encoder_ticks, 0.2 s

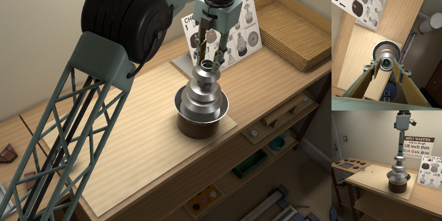R joints -8 48 60 0 71 8, 994 137 341, 0 0 -100, 0 -100 0, 46. Torso joints 224. Base. Camera 153 -297 1187, 52 37 -77, 62 -79 4
1956,2600,2735,2047,2860,2143,46,224,0,0,2048

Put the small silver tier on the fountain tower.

1956,2605,2759,2047,2829,2143,36,224,0,0,2048
